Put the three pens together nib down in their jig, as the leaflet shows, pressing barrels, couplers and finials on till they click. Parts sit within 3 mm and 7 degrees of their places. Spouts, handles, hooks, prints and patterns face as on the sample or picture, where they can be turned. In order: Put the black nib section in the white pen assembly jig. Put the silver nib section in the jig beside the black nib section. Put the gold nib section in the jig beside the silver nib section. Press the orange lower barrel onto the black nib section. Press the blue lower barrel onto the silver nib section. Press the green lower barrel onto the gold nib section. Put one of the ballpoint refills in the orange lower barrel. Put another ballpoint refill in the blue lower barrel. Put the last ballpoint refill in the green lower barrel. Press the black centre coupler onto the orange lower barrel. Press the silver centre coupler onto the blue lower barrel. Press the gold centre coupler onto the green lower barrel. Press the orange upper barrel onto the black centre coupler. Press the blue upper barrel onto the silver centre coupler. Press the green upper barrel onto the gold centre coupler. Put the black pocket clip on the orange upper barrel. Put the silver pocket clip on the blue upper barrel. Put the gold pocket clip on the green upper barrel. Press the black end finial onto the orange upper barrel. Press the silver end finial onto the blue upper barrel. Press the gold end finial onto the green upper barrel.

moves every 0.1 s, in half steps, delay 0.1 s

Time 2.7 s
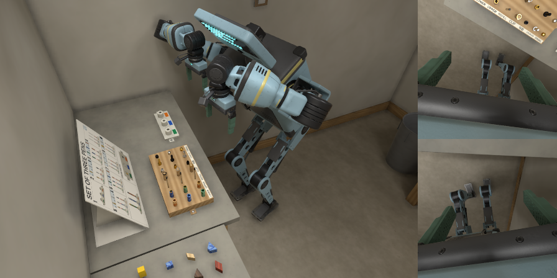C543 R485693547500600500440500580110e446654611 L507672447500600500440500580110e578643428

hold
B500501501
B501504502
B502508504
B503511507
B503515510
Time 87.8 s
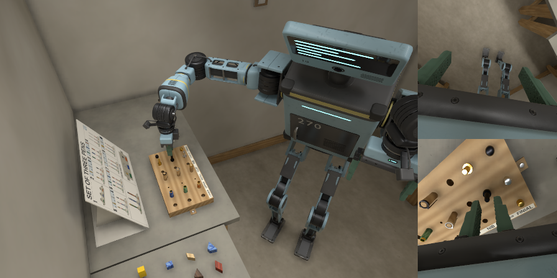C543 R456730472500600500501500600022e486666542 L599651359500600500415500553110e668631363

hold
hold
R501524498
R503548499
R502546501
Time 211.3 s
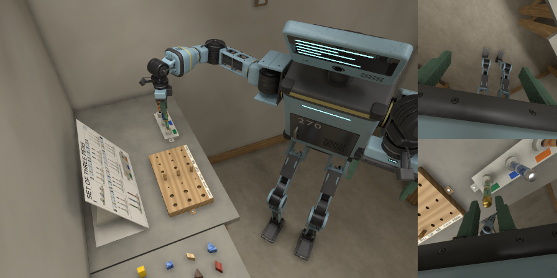C543 R447710523500600500501500600026e507663570 L599651359500600500415500553110e668631364

R500490500
R500496500
hold
hold
R500494500500500500514
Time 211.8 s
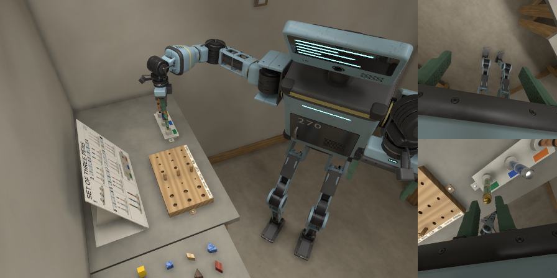C543 R447708523500600500501500600026e507663570 L599651359500600500415500553110e668631364

R500486500
R498478508
R492468518e500504500
R486456537e500496500
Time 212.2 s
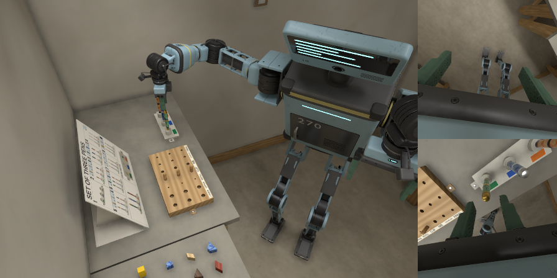C543 R447705524500600500501500600040e507663570 L599651359500600500415500553110e668631364

R479450552e507476504
R477450558e509464505
R478452554e506464502
R483464541e504468499
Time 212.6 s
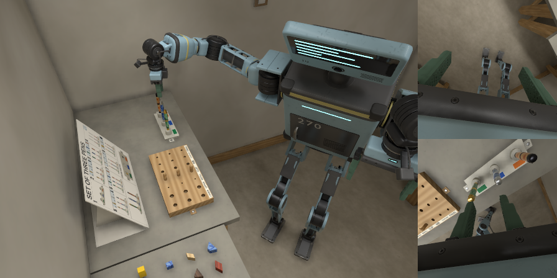C543 R442693536500600500501500600040e508659571 L599651359500600500415500553110e668631364

R489480526e503474499
R496490513500500500500e504486501
hold
R500502500
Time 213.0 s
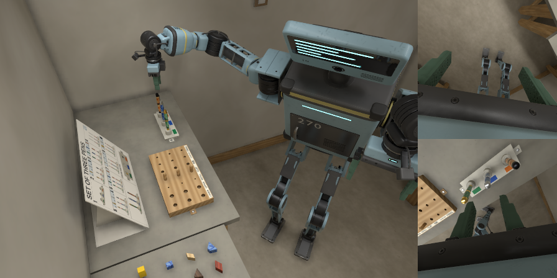C543 R441689541500600500501500600040e508653570 L599651359500600500415500553110e668631364

hold
hold
hold
hold
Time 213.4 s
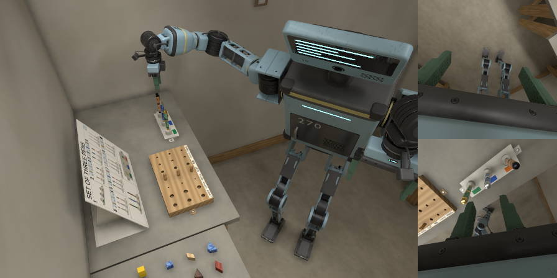C543 R441689541500600500501500600040e508653571 L599651359500600500415500553110e668631364

hold
hold
hold
hold
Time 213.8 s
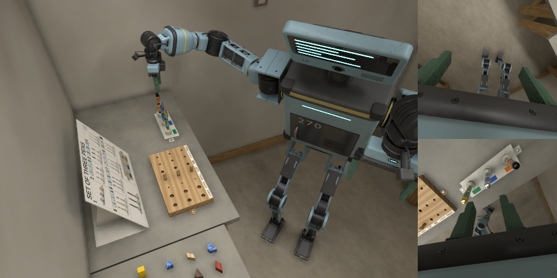C543 R441689541500600500501500600040e508653571 L599651359500600500415500553110e668631364

done
